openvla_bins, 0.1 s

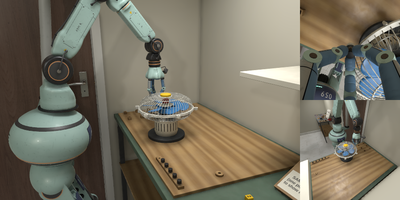R 28 -23 1275, 4 96 26, 33 24 -91, 8, tips 0 -12 146, 10 6 146, -10 6 146. Base. Camera 494, -3 -96 -27

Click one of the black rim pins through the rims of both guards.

128 131 129 128 128 128 22 128 128 128 128 128 128 128 128 128 128 128 128
